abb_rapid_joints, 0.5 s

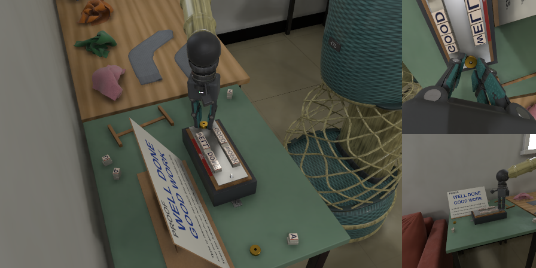R joints 110 17 70 99 107 74 19, 695 104 86, 1 0 -100, 85 -53 0, 25. Torso joints 486. Camera 973 863 822, -24 -67 -70, -94 35 -2
MoveAbsJ [110.3,17.0,70.2,99.3,107.3,73.8,18.7], vmax, fine, tool0;
g_MoveTo 24.7;
Set_torso [486.3];

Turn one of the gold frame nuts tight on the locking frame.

MoveAbsJ [113.2,15.3,66.8,99.4,110.4,70.8,61.1], vmax, fine, tool0;
g_MoveTo 18.9;
